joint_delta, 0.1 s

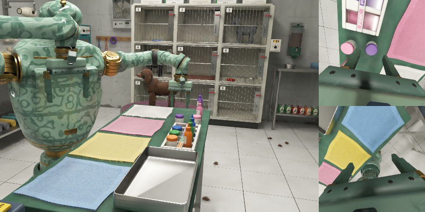R joints 133 35 -100 108 -99 110 -145, 453 -131 237, 0 0 -100, 0 -100 0, 110. L joints 75 99 -62 119 128 -106 0, 365 476 104, 1 -1 -100, -82 -58 0, 64. Torso joints 238. Base. Camera 1302 -501 430, -72 65 -24, 66 75 3

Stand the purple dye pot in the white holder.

R500499500499500500500500 L485496474498459548480500 B500500500
